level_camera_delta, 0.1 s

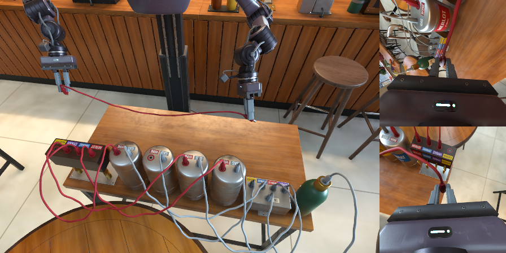R -507 541 641, 3 80 -60, -98 -11 -18, 15. L 194 586 518, 9 80 -59, -9 59 80, 15. Base. Camera 859, -3 78 63, 100 3 0

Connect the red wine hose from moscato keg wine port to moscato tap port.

R498497481497503495485 L490481482492497516485 B500500500
